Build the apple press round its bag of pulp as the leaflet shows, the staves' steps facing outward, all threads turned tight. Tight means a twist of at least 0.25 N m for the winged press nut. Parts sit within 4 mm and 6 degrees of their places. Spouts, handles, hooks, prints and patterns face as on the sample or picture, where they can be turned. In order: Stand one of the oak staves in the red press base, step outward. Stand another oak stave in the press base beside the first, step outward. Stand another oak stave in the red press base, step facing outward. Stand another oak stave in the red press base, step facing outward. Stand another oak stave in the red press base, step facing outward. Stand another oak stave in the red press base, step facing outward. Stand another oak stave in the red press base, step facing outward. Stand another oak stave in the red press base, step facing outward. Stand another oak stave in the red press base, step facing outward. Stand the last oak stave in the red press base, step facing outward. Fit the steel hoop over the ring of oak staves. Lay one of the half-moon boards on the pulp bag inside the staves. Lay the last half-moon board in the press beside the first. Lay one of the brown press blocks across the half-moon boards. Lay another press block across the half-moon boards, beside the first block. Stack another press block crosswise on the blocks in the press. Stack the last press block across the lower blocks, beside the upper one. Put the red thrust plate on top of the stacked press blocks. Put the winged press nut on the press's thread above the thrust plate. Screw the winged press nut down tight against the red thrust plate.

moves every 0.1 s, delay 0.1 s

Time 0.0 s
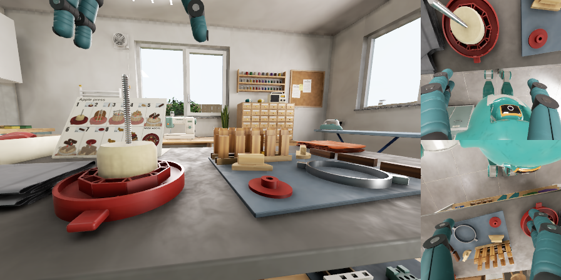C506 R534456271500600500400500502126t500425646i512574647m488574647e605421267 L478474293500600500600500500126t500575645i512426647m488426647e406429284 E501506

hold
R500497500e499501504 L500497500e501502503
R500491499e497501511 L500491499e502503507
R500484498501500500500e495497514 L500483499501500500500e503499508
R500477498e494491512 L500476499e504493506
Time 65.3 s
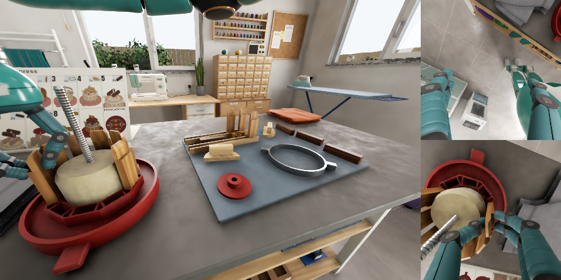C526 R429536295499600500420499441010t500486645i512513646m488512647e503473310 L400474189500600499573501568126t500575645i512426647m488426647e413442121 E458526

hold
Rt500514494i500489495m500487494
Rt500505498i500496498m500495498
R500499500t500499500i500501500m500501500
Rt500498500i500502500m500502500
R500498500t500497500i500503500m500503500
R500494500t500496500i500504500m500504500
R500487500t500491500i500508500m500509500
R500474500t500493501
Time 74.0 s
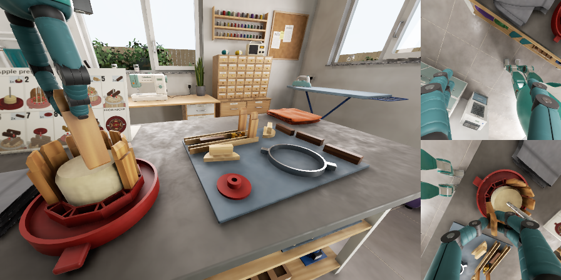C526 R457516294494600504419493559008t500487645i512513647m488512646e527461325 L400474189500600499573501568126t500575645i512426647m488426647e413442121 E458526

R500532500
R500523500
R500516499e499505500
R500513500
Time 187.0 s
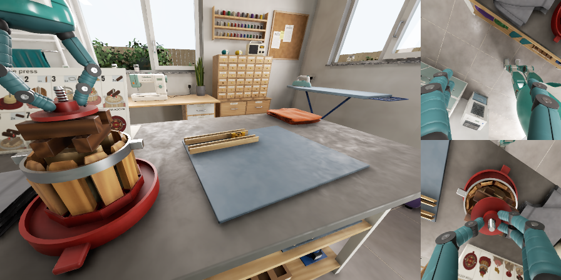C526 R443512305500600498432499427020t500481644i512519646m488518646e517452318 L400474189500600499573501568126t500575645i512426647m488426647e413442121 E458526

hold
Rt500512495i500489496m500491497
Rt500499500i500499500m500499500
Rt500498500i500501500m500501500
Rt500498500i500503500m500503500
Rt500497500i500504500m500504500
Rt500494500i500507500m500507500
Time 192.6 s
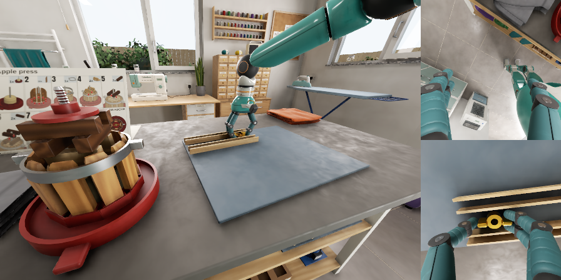C526 R530557376500600500404500471038t500472646i512527647m488527647e579468328 L400474189500600499573501568126t500575645i512426647m488426647e413443121 E458526

Rt500512496i500492497m500492497
Rt500523490i500484494m500484494
Rt500529487i500479492m500478492
Rt500526488
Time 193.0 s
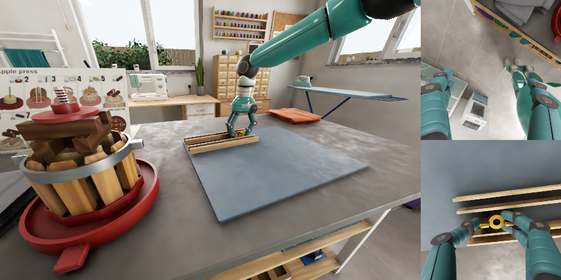C526 R530557376500600500404500471033t500475644i512525646m488526646e579468328 L400474189500600499573501568126t500575645i512426647m488426647e413442121 E458526

Rt500528488i500476492m500476492
hold
hold
R500494500
R500486499
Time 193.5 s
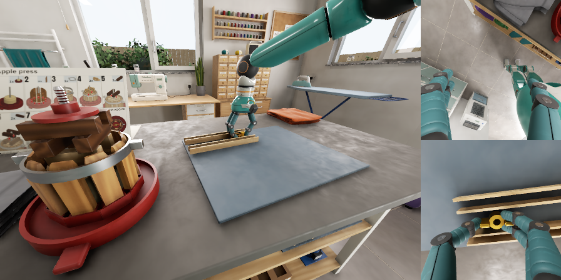C526 R530556376500600500404500471032t500476644i512525646m488526646e579468328 L400474189500600499573501568126t500575645i512426647m488426647e413443121 E458526

R499473499
R498462498
R490453493500498500500e504477496
R482450485500495500500
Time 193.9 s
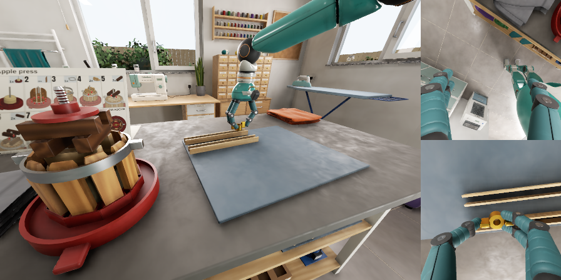C526 R528541374499600500405500470032t500476644i512525646m488526646e582461327 L400474189500600499573501568126t500575645i512426647m488426647e413443121 E458526

R473455477500493499500
R466463472500493499500
R460471468500492500500
R457476466500492500500
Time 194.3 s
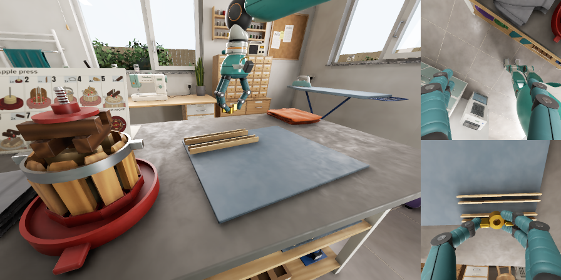C526 R515525363500600501409500459032t500476644i512525646m488526646e579455327 L400474189500600499573501568126t500575645i512426647m488426647e413443121 E458526

R456479464499492500500e476491504
R456481464499492500500e473491504
R456481464500492500500e470492503
R456480464500492500500e468493502
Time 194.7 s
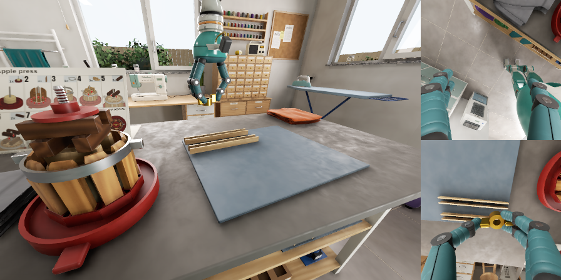C526 R496516348500600500414501449032t500476644i512525646m488526646e567451329 L400474189500600499573501568126t500575645i512426647m488426647e413442121 E458526

R456479464499492501500e465492500
R456482464499492500500e462494499
R455480464500492500500e460492497
R456482464500492500500e458492495
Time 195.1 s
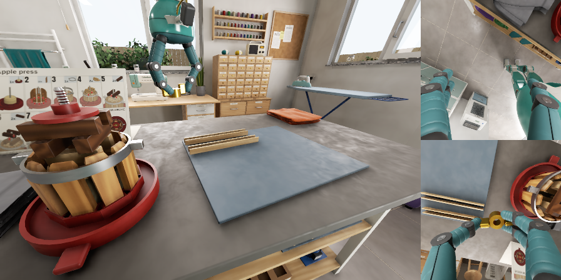C526 R477508332500600500421500439032t500476644i512525646m488526646e551448328 L400474189500600499573501568126t500575645i512426647m488426647e413443121 E458526

R456481464500491500500e457492492
R456479464500492501500e457491488
R457481464499493501500e456492484
R458483466499494501500e457493482
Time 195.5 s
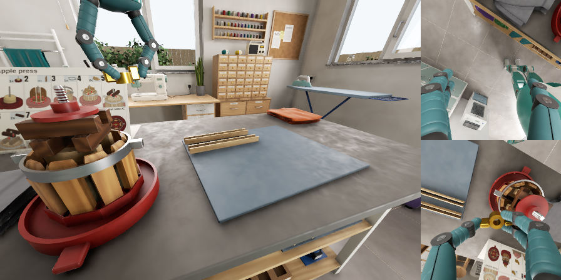C526 R458500316500600500429500430032t500476644i512525646m488525646e532444323 L400474189500600499573501568126t500575645i512426647m488426647e413442121 E458526

R463489470500496500500e461495482
R471497476500498500500e469499485
R482502486
R493507494500499501500
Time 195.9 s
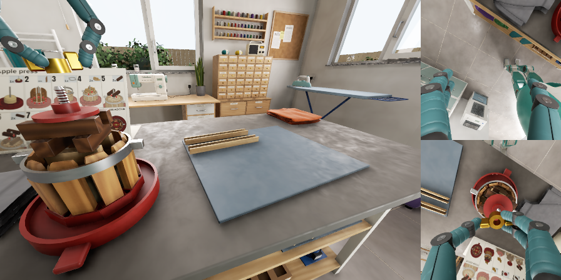C526 R445497306500600500432500427032t500476644i512525646m488526646e519444316 L400474189500600499573501568126t500575645i512426647m488426647e413443121 E458526

R499507498
R500502500
hold
hold
R501505501499501501500
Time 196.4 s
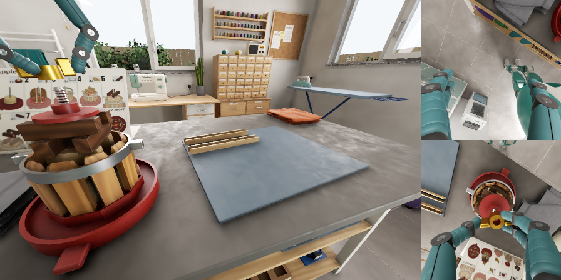C526 R445499306500600500432500426032t500476644i512525646m488525646e519445316 L400474189500600499573501568126t500575645i512426647m488426647e413443121 E458526

R501509502498501501500
R500509502
R499505501499500501500
R500504499
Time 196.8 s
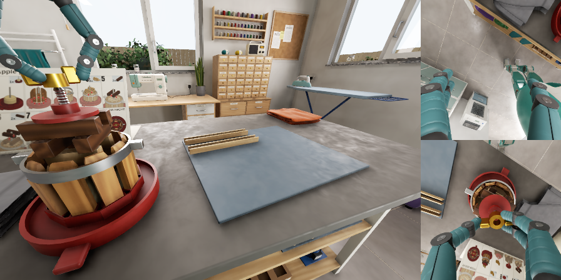C526 R445502306499600498432498427032t500476644i512525646m488525646e519447318 L400474189500600499573501568126t500575645i512426647m488426647e413443121 E458526

R501504499
R500504500
R500503501500501500500
R500501499500508500500
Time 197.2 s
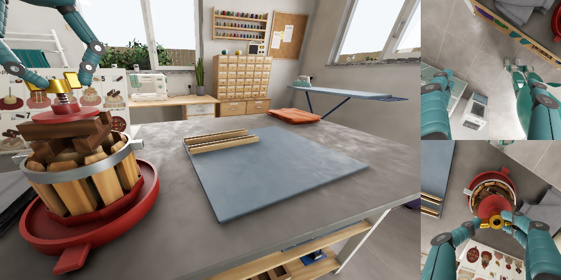C526 R445504306498600498431497427032t500476644i512525646m488525646e520448318 L400474189500600499573501568126t500575645i512426647m488426647e413443121 E458526

R501501498500517500500
R501501498500527500500e501494499
R501501497500535500500
R501501496500539500500
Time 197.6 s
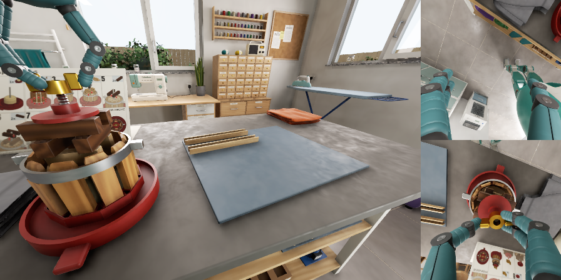C526 R445504306497600498413497451032t500476644i512524646m488525646e520446318 L400474189500600499573501568126t500575645i512426647m488426647e413443121 E458526

R500501496500539500500
R500501496500539500500e498492497
R499501496500539500500e498491496
R498501496499539500500e497493496
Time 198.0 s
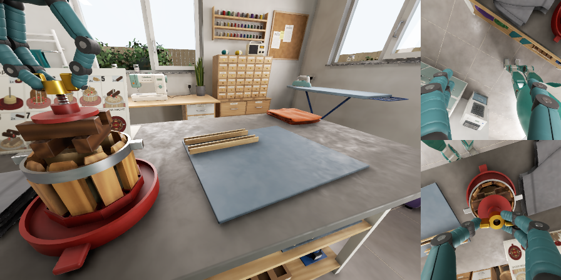C526 R445504304497600501400497507032t500476644i512524646m488525646e520443317 L400474189500600499573501568126t500575645i512426647m488426647e413443121 E458526

R498501496499539500500e496494496
R497501496500539500500e495494495
R497501496500538500500e495494495
R497501497500531500500t500527489i500476491m500475491e496495495
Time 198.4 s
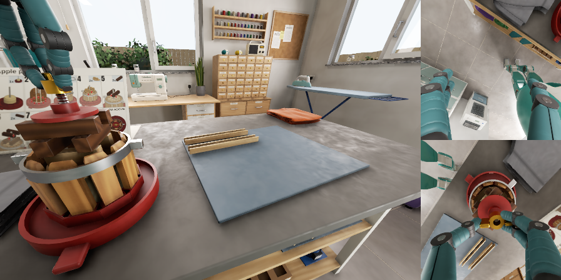C526 R445504303498600502420497560032t500476644i512524646m488525646e519440315 L400474189500600499573501568126t500575645i512426647m488426647e413442121 E458526

R497501498500523500500
R498501498499512500500
R499501499499504500500
R499501499
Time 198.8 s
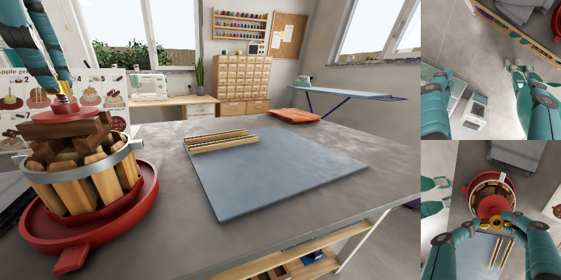C526 R444504302498600502440497580032t500475644i512524646m488525646e518439314 L400474189500600499573501568126t500575645i512426647m488426647e413443121 E458526

hold
Rt500521493i500482494m500481494
Rt500507498i500494498m500493498
Rt500499500i500501500m500501500
Rt500498500i500502500m500502500
Rt500497500i500503500m500503500
Rt500496500i500504500m500504500
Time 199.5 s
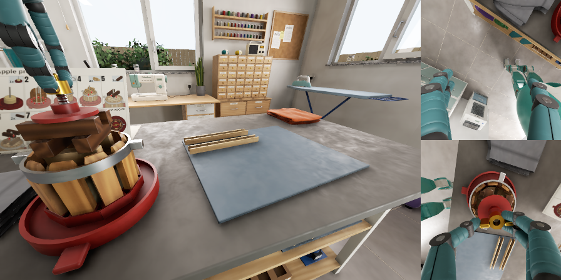C526 R444504302498600502441497581037t500473644i512527646m488527646e518439314 L400474189500600499573501568126t500575645i512426647m488426647e413443121 E458526

Rt500486500i500514500m500514500
Rt500484501i500517500m500521500
Ri500514500m500522500
Rm500518500
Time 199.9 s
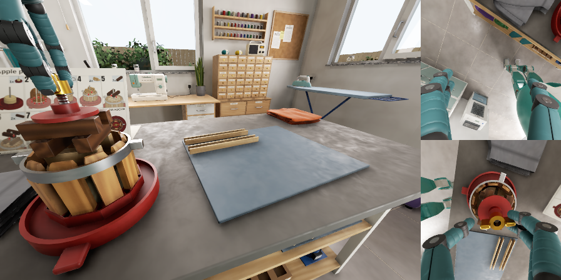C526 R444504302498600502440497580070t500457645i512542646m488547646e518439314 L400474189500600499573501568126t500575645i512426647m488426647e413443121 E458526

Rt500497500m500509499
Rm500497500
R498500500t500499500m500493500
R489499496499500499500m500493501
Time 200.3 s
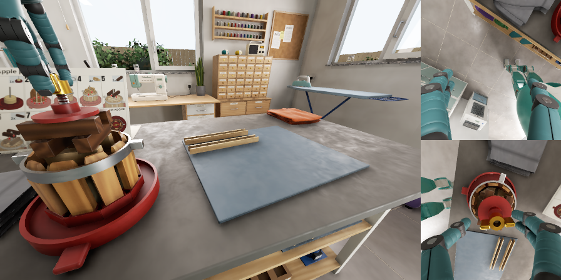C526 R444504302498600502440497580074t500455645i512544646m488549646e518439314 L400474189500600499573501568126t500575645i512426647m488426647e413443121 E458526

R477498494498499498500
R467497503499496498500
R464496515500492499500m500499500
R472496523500482500500m500499500
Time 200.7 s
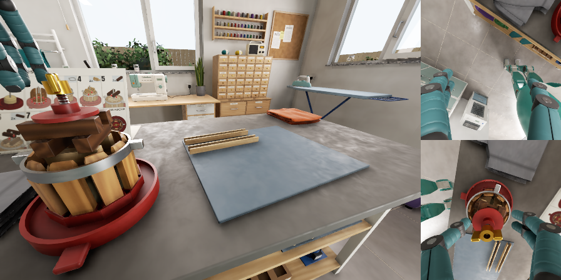C526 R431503303501600500436500576072t500455645i512544646m488545647e506444307 L400474189500600499573501568126t500575645i512426647m488426647e413443121 E458526

R483498524500471501500
R493500520500466501500e492506495
R499500514500465500500
R507499508501466500500
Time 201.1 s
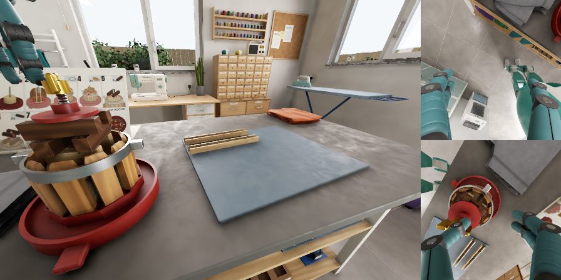C526 R427502312500600499408501539072t500455645i512544646m488544647e501447303 L400474189500600499573501568126t500575645i512426647m488426647e413442121 E458526

R514501502501466500500
R521501495500465500500
R524501486500465500500e525493519
R522500477500465500500t500497500e522492514
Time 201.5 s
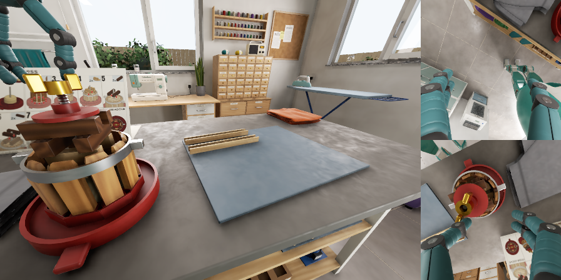C526 R434503309500600500401500489070t500457645i512544646m488544647e509446310 L400474189500600499573500568126t500575645i512426647m488426647e413442121 E458526

R518500469500466500500e515495509
R512500465500466500500t500496500e507498504
R505502465500466499500e498500499
R497501469499466499500t500499501e491502494
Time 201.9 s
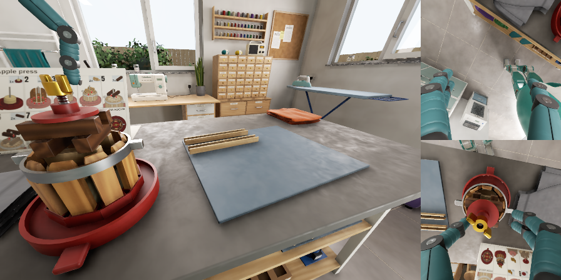C526 R440503296500600501419501442075t500452645i512544646m488544647e512444313 L400474189500600499573501568126t500575645i512426647m488426647e413442121 E458526

R492501474499466500500e488503492
R489500483500467500500t500503501
R488502493500466500500t500505500
R490501505500466500500t500505500
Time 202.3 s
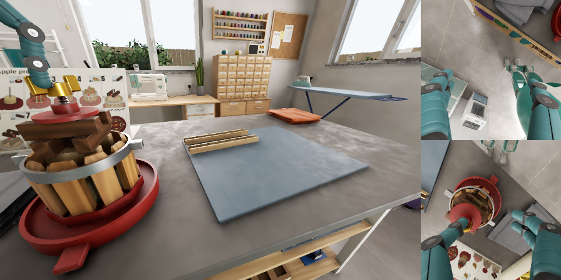C526 R436503288500600500457500409075t500453646i512544646m488544647e507447310 L400474189500600499573501568126t500575645i512426647m488426647e413443121 E458526

R495501514500466500500
R504500521500466500500t500501500
R514500524500465500500e516502513
R523500523500465500500e524500518
